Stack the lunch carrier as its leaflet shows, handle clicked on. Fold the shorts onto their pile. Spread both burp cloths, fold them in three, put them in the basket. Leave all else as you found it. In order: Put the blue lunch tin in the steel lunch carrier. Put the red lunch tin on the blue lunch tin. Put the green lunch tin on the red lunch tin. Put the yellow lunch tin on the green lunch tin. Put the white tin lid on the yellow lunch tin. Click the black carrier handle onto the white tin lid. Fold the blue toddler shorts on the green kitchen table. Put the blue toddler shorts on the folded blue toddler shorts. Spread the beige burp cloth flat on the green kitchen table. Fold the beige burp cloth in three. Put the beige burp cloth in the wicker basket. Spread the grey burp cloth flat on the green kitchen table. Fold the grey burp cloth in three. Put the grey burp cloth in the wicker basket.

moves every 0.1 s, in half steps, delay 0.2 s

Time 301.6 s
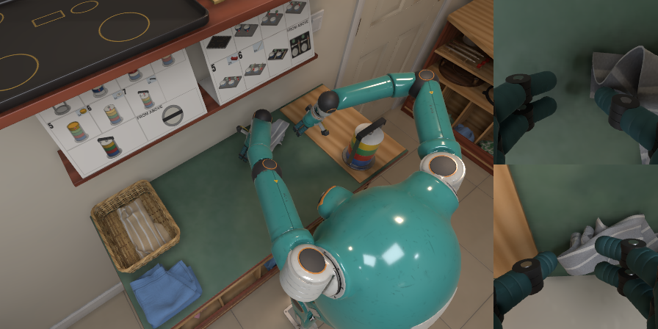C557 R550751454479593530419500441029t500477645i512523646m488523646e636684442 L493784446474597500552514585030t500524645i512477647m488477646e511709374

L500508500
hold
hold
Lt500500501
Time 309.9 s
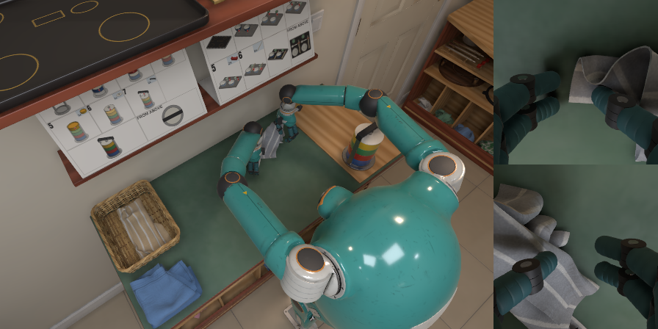C557 R534775464503600496567495426029t500477645i512523646m488523646e598702437 L501786432503600499516500599025t500521646i512480647m488479647e484708362

R501524494492504492500
R500520498
R498518502
R497518503
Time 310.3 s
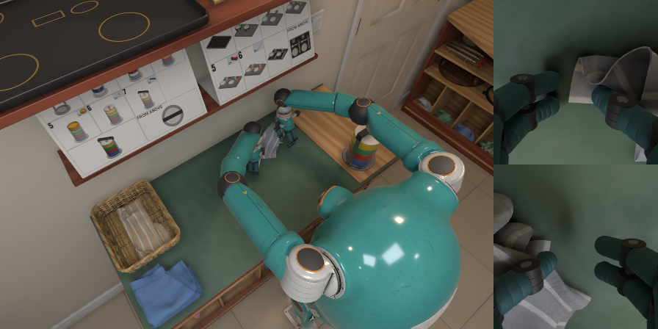C557 R535781462510599488563484424029t500477645i512523646m488523646e592706433 L501787432504600499516500599025t500521646i512480647m488479647e484708362

R497516503
R497516503500500500500
hold
hold
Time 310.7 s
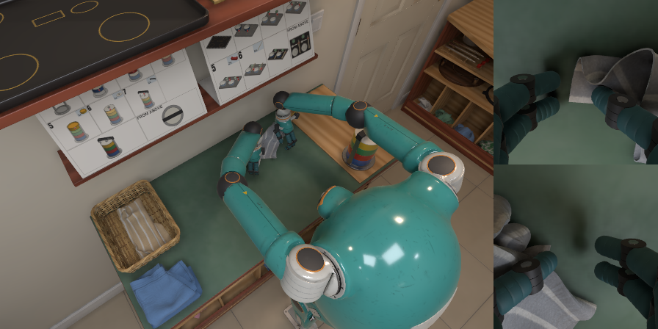C557 R534785463510599488563485424029t500477645i512523646m488523646e590709432 L501787432504600499516500599025t500521646i512480647m488479647e484708362

hold
hold
hold
R505500495
R514500489
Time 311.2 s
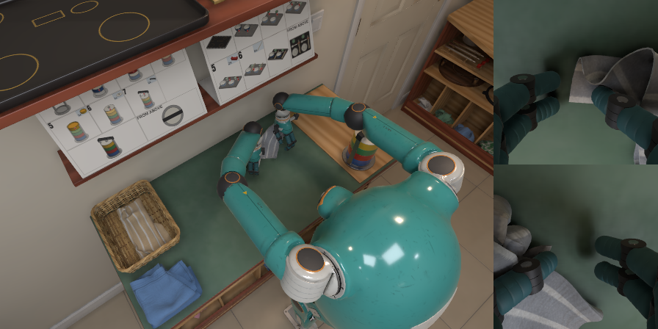C557 R534786463510599488563484424029t500477645i512523646m488523646e589709431 L501787432504600499516500599025t500521646i512480647m488479647e484708362

R517500486
R517500484e530490516
R517500484
R517500486
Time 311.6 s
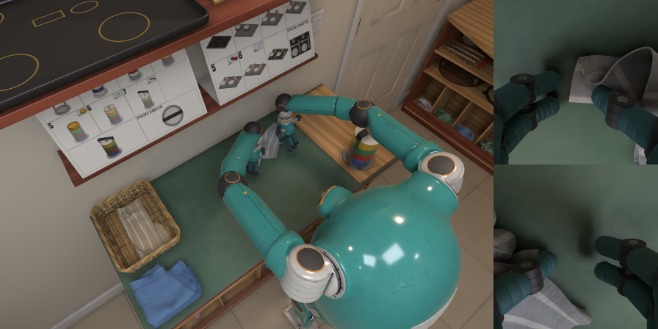C557 R537786460510599488563485424029t500477645i512523646m488523646e596708435 L501787432504600499516500599025t500521646i512480647m488479647e484708362

R517500484
R515500486
R508500492
hold
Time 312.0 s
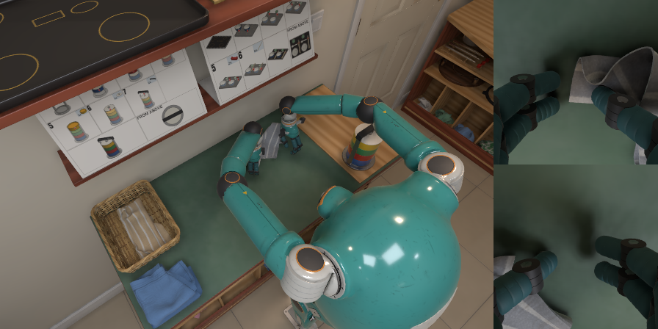C557 R541786456510599488563484424029t500477645i512523646m488523646e602707437 L501787432504600499516500599025t500521646i512480647m488479647e484708362

hold
R500500500
R498498500t500503500i500497500m500497500
R492494508505506503500t500503499i500498500m500498500
R481488516510512506500t500513496i500490498m500491498
R478492521512516508500t500503500i500498500m500499500
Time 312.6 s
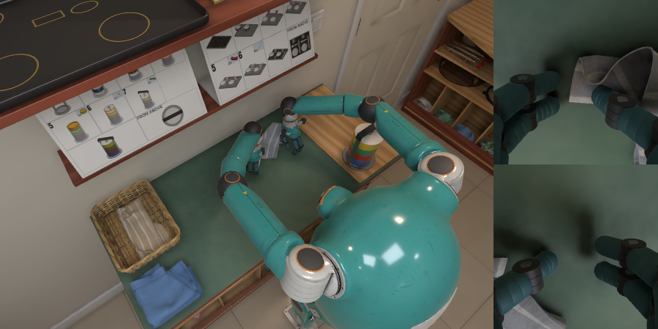C557 R541785456510599488563485424027t500478645i512522646m488522646e602707438 L501787432504600499516500599025t500521646i512480647m488479647e484708362

R477498524510516508500t500512496i500490497m500491497
R478502523508514507500t500495502i500502501m500502501
R480502519507510505500t500495502
R483502518505506503500m500504502
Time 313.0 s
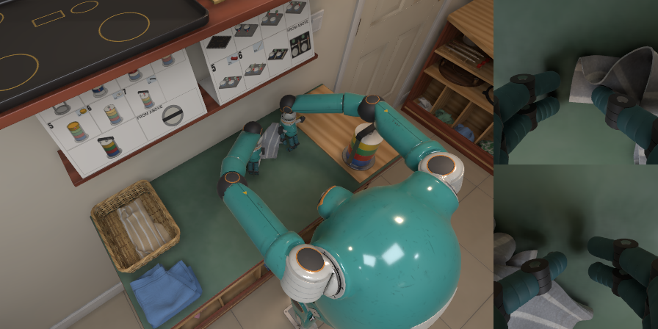C557 R536784461503600495554494416011t500487643i512515645m488516645e600706437 L501787432504600499516500599025t500521646i512480647m488479647e484708362

R485502516
R487502515
R489502515
R492504512
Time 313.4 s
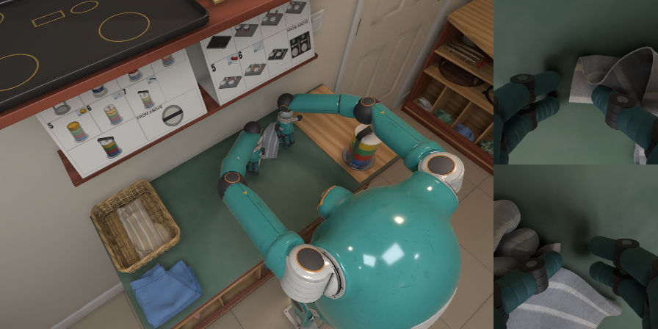C557 R532785465501600497551497414021t500480645i512518646m488519646e596707435 L501787432503600499516500599025t500521646i512480647m488479647e484708362

R493508506
R497510503
R500510502
R500506500
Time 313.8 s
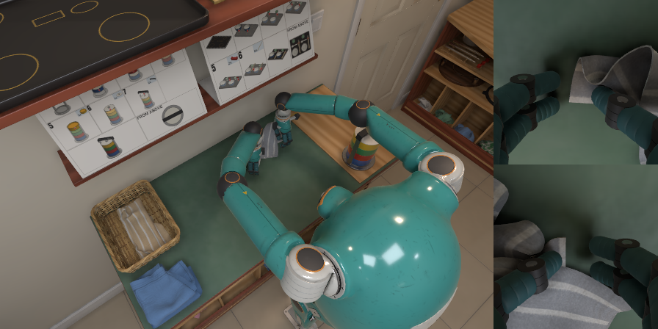C557 R531786467501600498551497414021t500480645i512519646m488519646e593708433 L501786432503600499516500599025t500521646i512480647m488479647e484708362

hold
Rt500499500
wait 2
R500502500495500495500
R502500500488500492500
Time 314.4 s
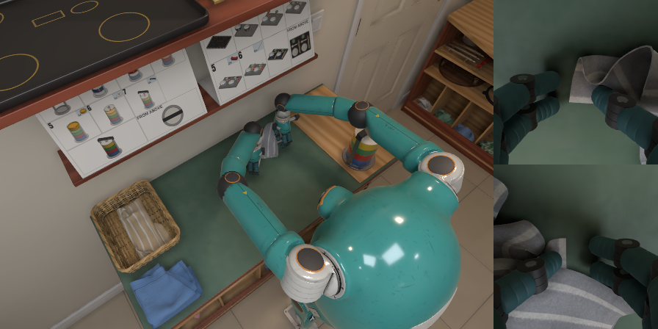C557 R531787467501600498551498414021t500480645i512519646m488519646e593709433 L501787432504600499516500599025t500521646i512480647m488479647e484708362

R506500499486500493500 L498500500
R512500497486500493500
R517502494 L500500500
R521502491
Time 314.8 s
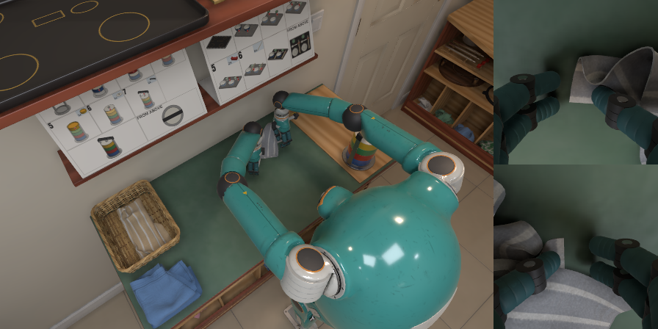C557 R531786467505599491551489415023t500479645i512519646m488519646e585710429 L501787432504600499516500599025t500521646i512480647m488479647e484708362

R525502492
R525502494
R523502493e533490519
R523502493
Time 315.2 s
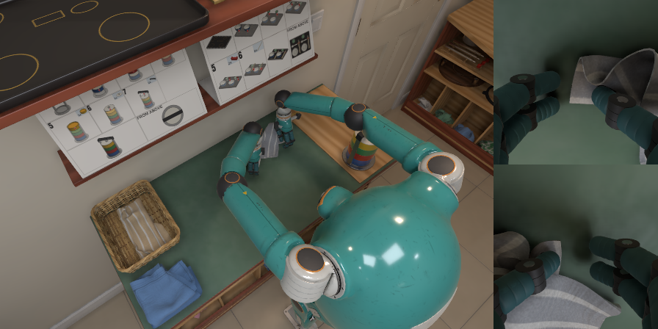C557 R535786466507599489551487415023t500479645i512519646m488519646e593709433 L501787432504600499516500599025t500522646i512480647m488479647e483708362

R523502493t500502500
R521502493
R515502495t500502500
R510502498t500501500
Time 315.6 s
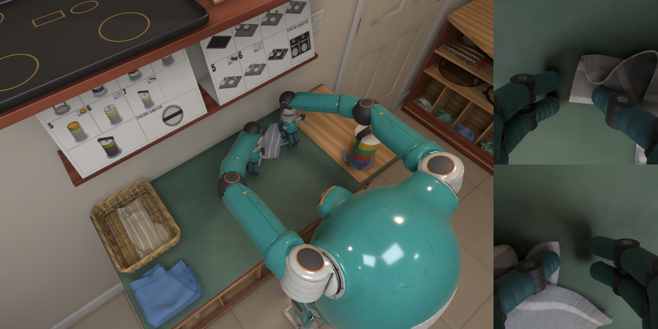C557 R540786464507599488551487415022t500479645i512519646m488519646e599708436 L501787432504600499516500599025t500522646i512480647m488479647e483708362

R506502499t500501501
hold
hold
hold
